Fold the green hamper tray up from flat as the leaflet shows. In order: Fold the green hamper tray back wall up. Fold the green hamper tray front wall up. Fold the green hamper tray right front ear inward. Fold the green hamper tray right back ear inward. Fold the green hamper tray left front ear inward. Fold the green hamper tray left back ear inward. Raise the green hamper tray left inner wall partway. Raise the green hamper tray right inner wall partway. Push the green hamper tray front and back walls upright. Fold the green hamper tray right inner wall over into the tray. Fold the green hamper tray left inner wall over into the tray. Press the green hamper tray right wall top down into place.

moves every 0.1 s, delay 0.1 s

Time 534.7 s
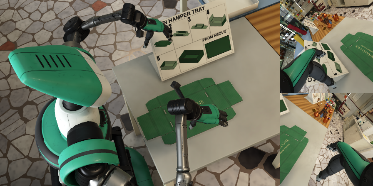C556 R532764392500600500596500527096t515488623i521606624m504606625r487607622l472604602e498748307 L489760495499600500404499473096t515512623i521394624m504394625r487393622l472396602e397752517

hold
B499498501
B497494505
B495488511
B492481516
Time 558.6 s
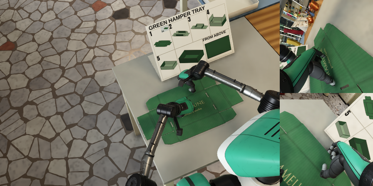C556 R525829475510599487439516578023t516519607i517570606m506544574r490540566l478539560e604774413 L514826439487594533407500463063t513506625i513401625m506455563r490458556l478458551e467789341

R525493493499495499500i499504501m500500501e532501502
R518487489i500500499
R512484485
R510486479i500494498m500499500
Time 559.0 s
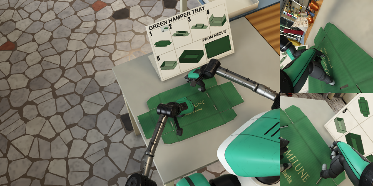C556 R533825472512599488435517574029t516519607i516580609m506544575r490540566l478539560e613774414 L514826439487594533407500463062t511504625i513400625m506455563r490458556l478458551e467789341

R511490475
R512497474i501490497
R511504475i502488497
R508508479i502489497
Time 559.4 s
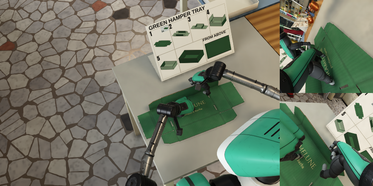C556 R538820461512599488435516574028t516518607i516580608m506543574r490540566l478539560e625777412 L514826440487594533407500463062t511504625i513400625m506455563r490458556l478458551e467789341

R506510484i501489497
R504510489
R503507491
R506496490499499500500
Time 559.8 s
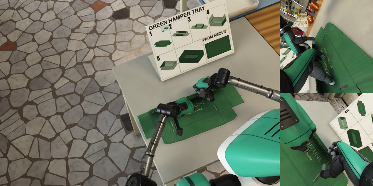C556 R540822455511599488435516574025t516519607i517573606m506543575r490540566l478539560e629779410 L514826440487594533407500463062t511504625i513400625m506455563r490458556l478458551e467789341

R510487484500500500500i500495500
R512481475500502500500
R510480468501504501500i499501502 L496514501496499502500
R502489460504505503500i499505502 L496514503491499500500
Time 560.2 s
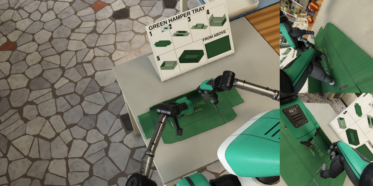C556 R544817448510599489436515575023t516519607i517569606m506543575r490540566l478539560e634778409 L514826439487594533407500463062t511504625i513400625m506455563r490458556l478458551e467789341

R494501456507506505500i499505501e513508489 L495513504485499498500
R488509455509506506500 L495513505483499498500
R483513456509506506500i500502500 L495513505483499498500
R476518462508505505500 L495513504482499497500
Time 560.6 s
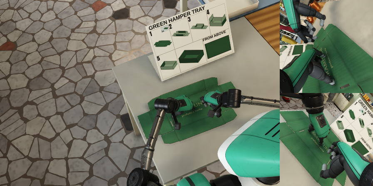C556 R543815430502600498441503581025t516519607i516574607m506543575r490540566l478539560e640781405 L514826440492598519407500463062t512504625i514399625m506455563r490458556l478458551e470787347

R470523470506504504500 L495512503483499498500
R466527476504503503500 L495512502489499500500
R467526481504502503500e471518493
R480516489e482509496 L497513499498499502500
